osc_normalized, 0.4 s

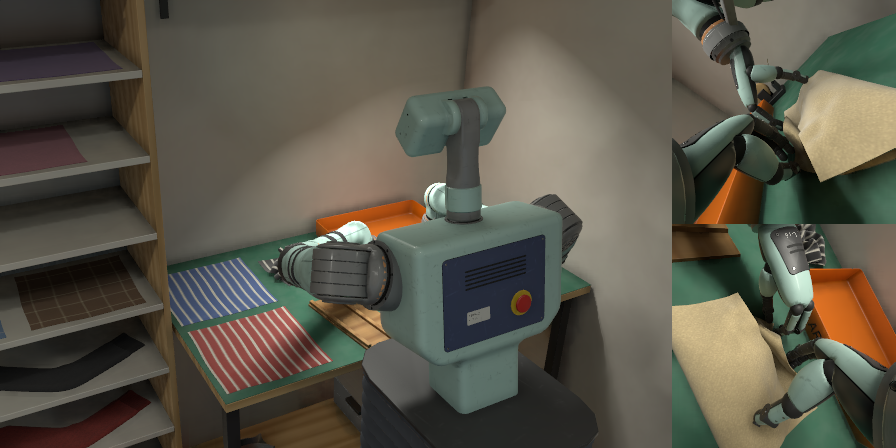R 495 -263 35, -38 -14 -91, 85 33 -41, 69, tips 13 -1 105, 18 81 106, 3 80 105. L 535 -185 16, 5 -26 -97, -20 95 -26, 12, tips 12 -27 104, 18 -52 105, 4 -51 106. Base. Camera -899 811 1013, 78 -44 -44, -49 -87 2

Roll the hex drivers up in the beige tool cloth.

[0.010, 0.008, 0.007, 0.002, 0.002, -0.014, -0.52, -0.001, 0.029, -0.002, 0.001, -0.022, -0.002, -0.003, -0.036, -0.001, 0.000, 0.000, 0.000, 0.000, 0.000, 0.000, 0.69, 0.005, 0.001, 0.008, 0.000, 0.000, 0.000, 0.000, 0.000, 0.000, 0.000, 0.000, 0.000]
